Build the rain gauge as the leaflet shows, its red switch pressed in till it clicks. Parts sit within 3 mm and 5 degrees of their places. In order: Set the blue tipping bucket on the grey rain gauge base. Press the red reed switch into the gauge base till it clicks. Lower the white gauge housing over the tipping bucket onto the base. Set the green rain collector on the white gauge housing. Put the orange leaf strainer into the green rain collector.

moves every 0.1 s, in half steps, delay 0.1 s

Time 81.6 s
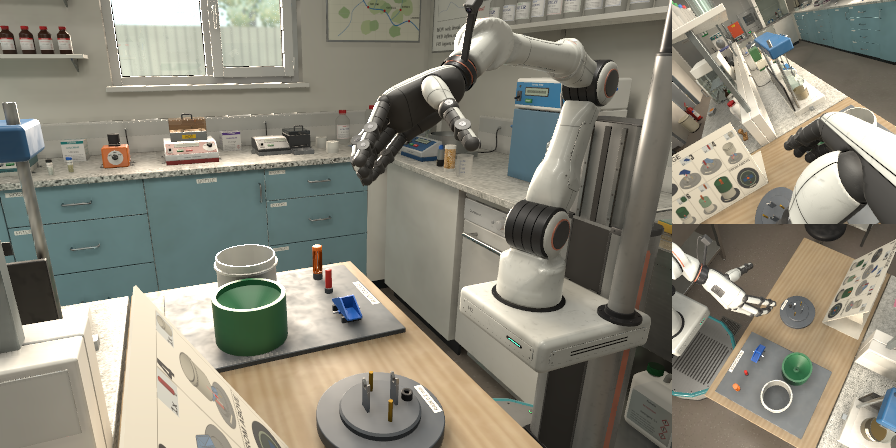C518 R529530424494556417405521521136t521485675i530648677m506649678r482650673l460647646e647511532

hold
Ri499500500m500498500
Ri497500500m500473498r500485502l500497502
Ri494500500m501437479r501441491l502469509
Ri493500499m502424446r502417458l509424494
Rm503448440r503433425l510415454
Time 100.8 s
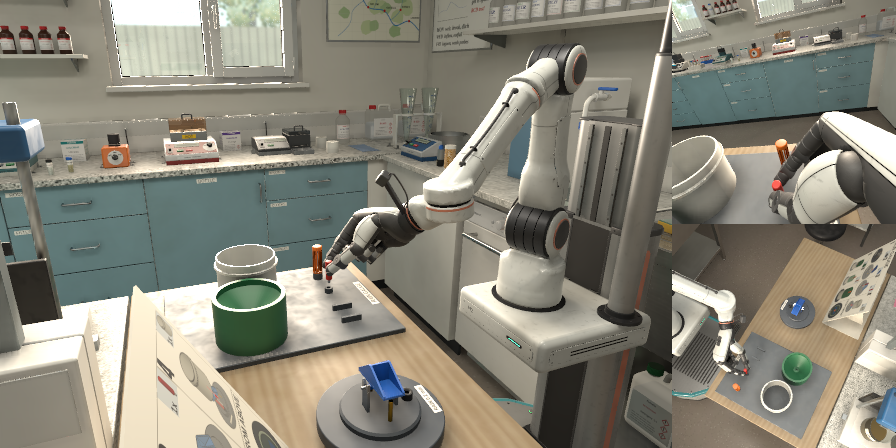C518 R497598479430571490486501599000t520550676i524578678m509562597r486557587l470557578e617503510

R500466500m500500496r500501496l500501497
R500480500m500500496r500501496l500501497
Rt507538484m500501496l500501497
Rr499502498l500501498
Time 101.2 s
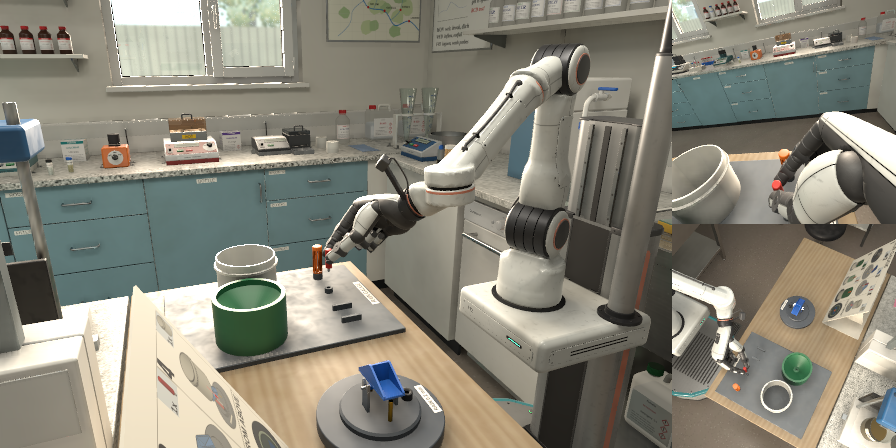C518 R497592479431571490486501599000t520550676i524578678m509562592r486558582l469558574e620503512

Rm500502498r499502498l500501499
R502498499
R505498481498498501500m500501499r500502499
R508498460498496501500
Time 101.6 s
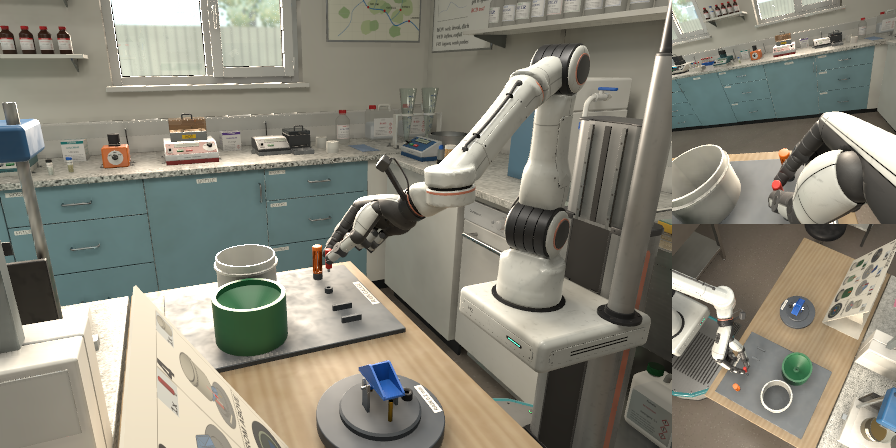C518 R497592478430571489486501599000t521550676i524578678m509564590r486560580l469559572e620503512

R517498435500492500500
R522496416500490500500
R524496406500490500500
R522496407499488498500
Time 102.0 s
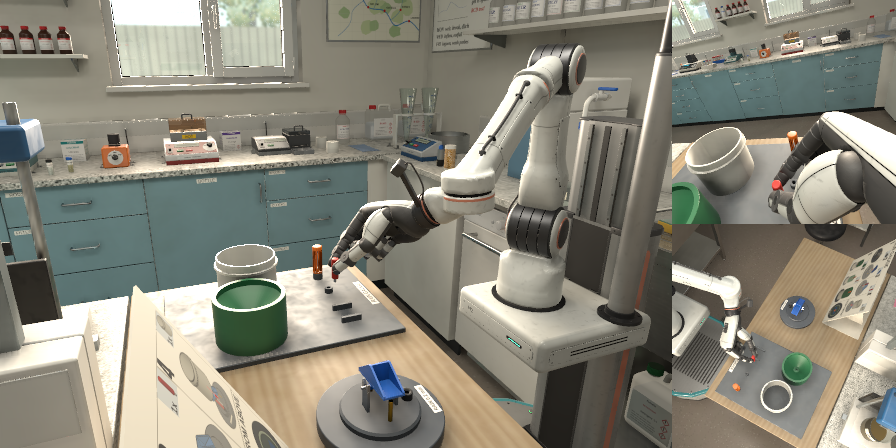C518 R501591462430570486481501598000t521550676i524578678m509564590r486561580l469559572e616503509

R524496403497486500500
R527496403497488500500
R528496408499488498500
R528498408499486498500
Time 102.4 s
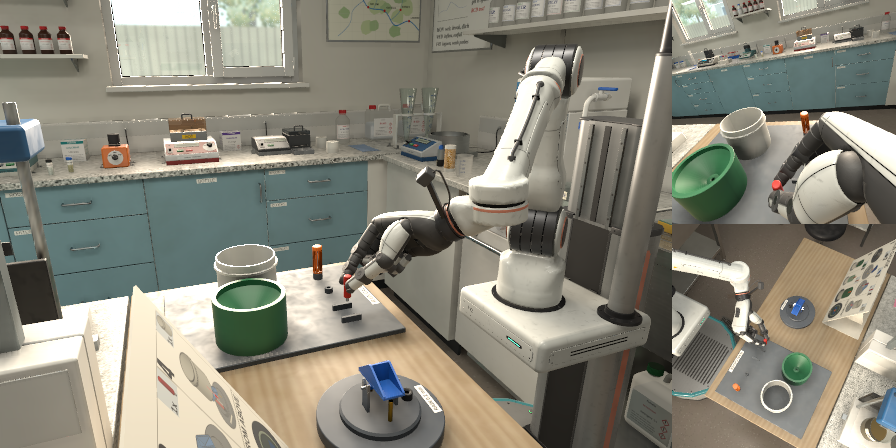C518 R506591440432571480473501596000t521550676i524578678m509564590r486561580l469559572e612504502

R529500409497486500500
R532500410497486500500t508538484i507462481
R532500410497486500500
R534498408497488500500
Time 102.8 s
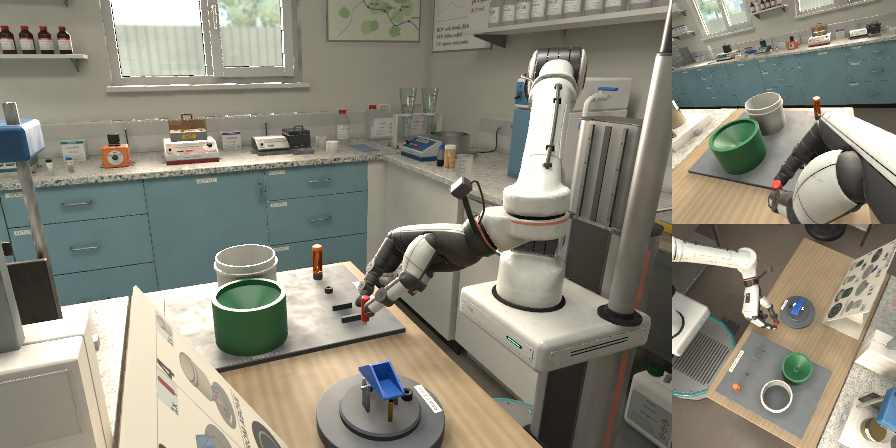C518 R513591420434571474464501593000t521550676i523578678m509564590r486561580l469559572e610505493

R534496408497488500500
R532494410497486500500
R531496411497488500500
R528502418497490500500
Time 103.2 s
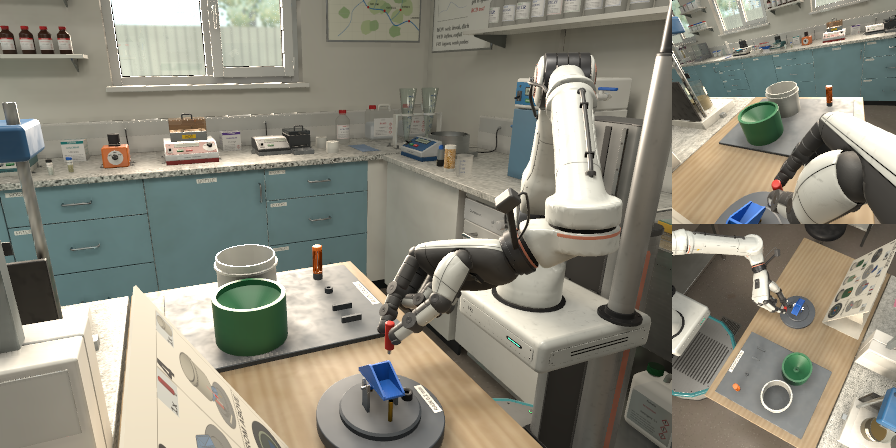C518 R520590399437570468457502590000t522550676i523578678m509564589r486561580l469559572e608508482

R520516442497492500500
R509524472
R501516494
hold
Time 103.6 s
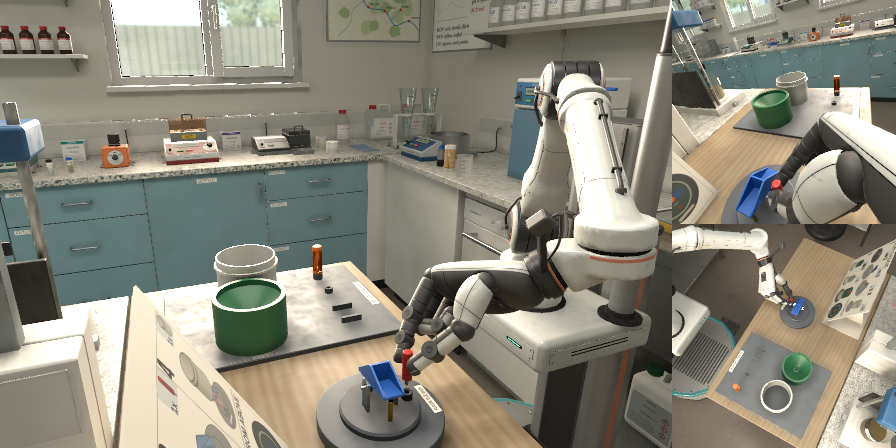C518 R524594387438570465454503589000t522550676i523578678m509564589r486561580l469559572e608512474

R500498503500498500500
hold
R501500502
R503506503503500500500
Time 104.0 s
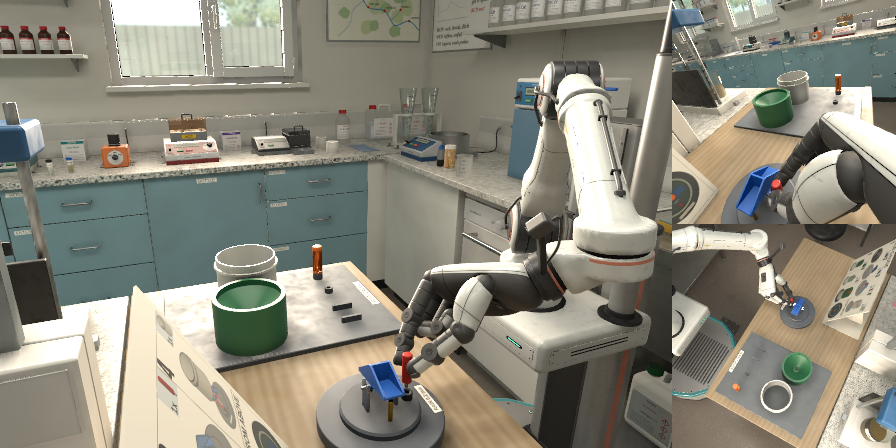C518 R524594387438570465453503588000t522550676i523578678m509564589r486561580l469559572e608512474

R503514503504500502500
R501516502
R501514502
R500512503
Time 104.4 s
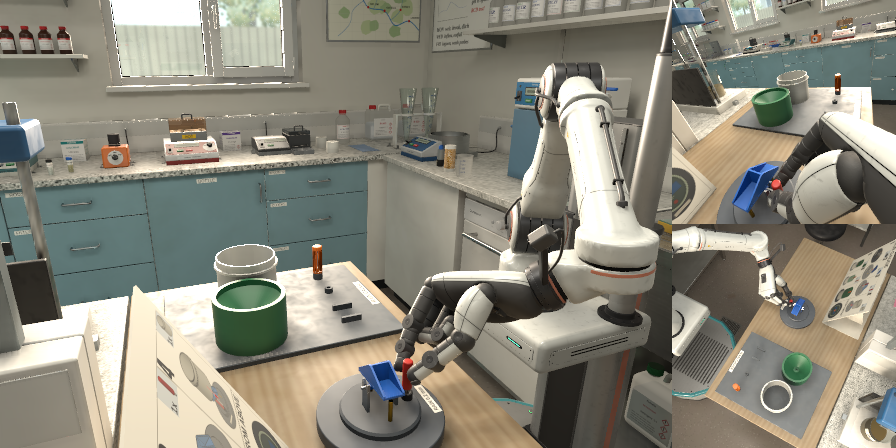C518 R524598387437570466453501588000t522550676i523578678m509564589r486561580l469559572e608512472

R500510503
hold
R501504502502500499500
hold
